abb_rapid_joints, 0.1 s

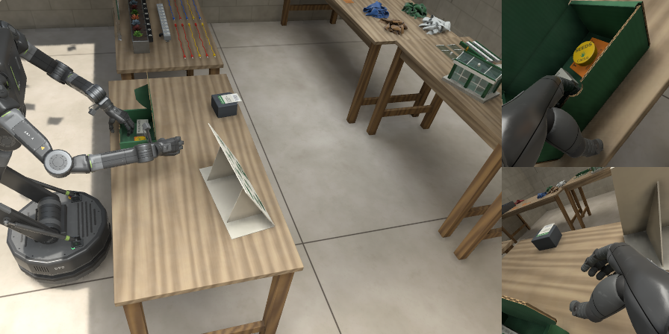R joints 41 38 -37 63 104 -40 7, 619 -229 148, 8 84 -53, 100 -9 0, 50, tips 15 14 125, 21 80 125, 4 80 125, -13 80 122, -28 82 109. L joints 31 23 -60 102 18 -70 38, 418 28 19, -5 2 -100, -91 41 5, 65, tips 15 -6 124, 21 -85 125, 4 -87 125, -13 -88 121, -27 -89 109. Torso joints 375. Base. Camera 454 -1591 1324, 28 66 -70, 95 -30 9
T_ROB_R: MoveAbsJ [41.5,38.2,-37.2,62.7,103.9,-40.1,6.7], vmax, fine, tool0;
T_ROB_R: g_MoveTo 50.4;
T_ROB_R: Set_thumb [15.0,14.2,124.6];
T_ROB_R: Set_index [21.1,79.6,125.4];
T_ROB_R: Set_middle [4.0,79.6,125.3];
T_ROB_R: Set_ring [-12.7,80.4,122.0];
T_ROB_R: Set_little [-27.8,81.7,109.0];
T_ROB_L: MoveAbsJ [30.9,23.3,-60.0,101.9,17.6,-69.8,38.2], vmax, fine, tool0;
T_ROB_L: g_MoveTo 64.7;
T_ROB_L: Set_thumb [14.9,-6.3,124.3];
T_ROB_L: Set_index [20.6,-85.3,125.0];
T_ROB_L: Set_middle [3.8,-86.6,124.6];
T_ROB_L: Set_ring [-12.8,-87.9,121.2];
T_ROB_L: Set_little [-27.4,-89.3,109.2];
Set_torso [375.5];
Set_base [0.0,0.0,0.0];

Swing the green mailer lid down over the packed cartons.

T_ROB_R: MoveAbsJ [40.9,32.3,-34.3,55.9,107.4,-41.0,-0.6], vmax, fine, tool0;
T_ROB_R: g_MoveTo 50.5;
T_ROB_R: Set_thumb [15.2,13.9,124.6];
T_ROB_R: Set_index [21.1,79.9,125.6];
T_ROB_R: Set_ring [-12.7,80.2,122.0];
T_ROB_R: Set_little [-27.9,81.7,109.0];
T_ROB_L: MoveAbsJ [30.7,23.2,-60.2,101.1,17.6,-69.6,38.1], vmax, fine, tool0;
T_ROB_L: g_MoveTo 66.0;
T_ROB_L: Set_thumb [14.8,-5.4,123.9];
T_ROB_L: Set_index [21.3,-87.0,125.0];
T_ROB_L: Set_middle [3.8,-87.6,125.6];
T_ROB_L: Set_little [-27.2,-88.9,109.4];
